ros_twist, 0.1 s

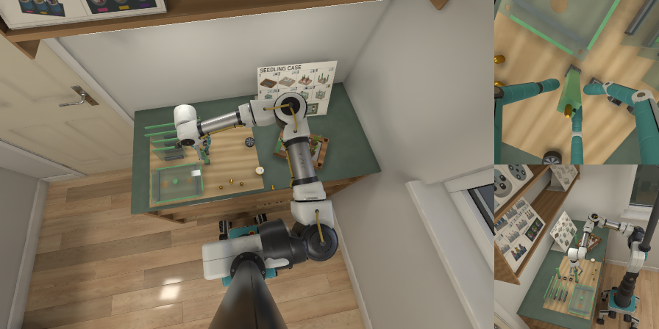R 500 138 134, 0 0 -100, 100 2 0, 33, tips 0 -34 199, 15 9 199, -15 9 199. Base. Camera 57 -12 1030, 35 -6 -93, -17 -99 0

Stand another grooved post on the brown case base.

twist: {linear: {x: 0.008, y: -0.001, z: -0.022}, angular: {x: 0.00, y: 0.00, z: 0.00}}
gripper: {position: 0.033}
thumb: {thumb_x: 0.000, thumb_y: 0.000, thumb_z: 0.000}
index: {index_x: 0.000, index_y: 0.000, index_z: 0.000}
middle: {middle_x: 0.000, middle_y: 0.000, middle_z: 0.000}
cmd_vel: {linear: {x: 0.000, y: 0.000}, angular: {z: 0.00}}
